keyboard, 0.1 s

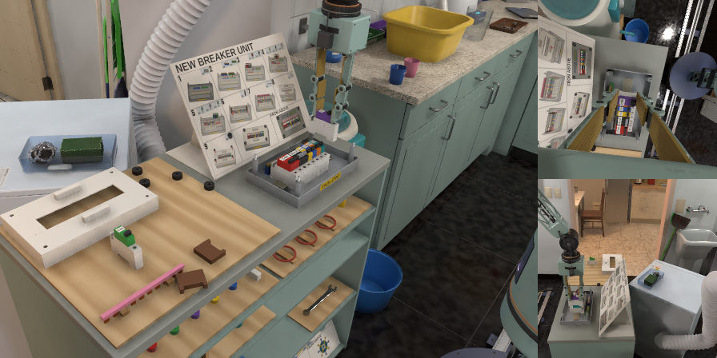R 180 511 1113, 0 100 0, 76 0 -65, 43. Base. Camera 1511, 3 55 83, 100 -6 0

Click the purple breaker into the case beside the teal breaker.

> f2 x12
